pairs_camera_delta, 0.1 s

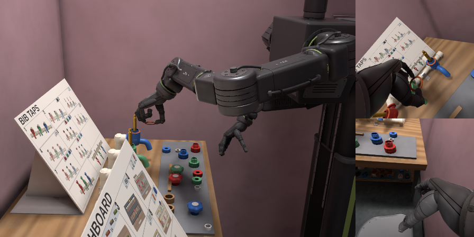R 216 128 1452, 6 97 -23, -89 16 43, 81, tips 13 -10 103, 18 89 104, 3 90 105, -11 90 102, -24 88 86. L -87 18 1175, -2 94 33, 98 9 -19, 19, tips 14 -17 91, 14 -60 91, 5 -38 53, -8 -35 48, -18 -34 44. Camera 570, 3 -94 -33

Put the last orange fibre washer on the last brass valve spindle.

L: position x=-22 y=-7 z=-26 rotation rx=+0.1 ry=-3.3 rz=-1.2 grip=-15 thumb thumb_x=+0 thumb_y=-4 thumb_z=-1 index index_x=+0 index_y=+4 index_z=-1 middle middle_x=+0 middle_y=+0 middle_z=+0 ring ring_x=+0 ring_y=+0 ring_z=+0 little little_x=+0 little_y=+0 little_z=+0
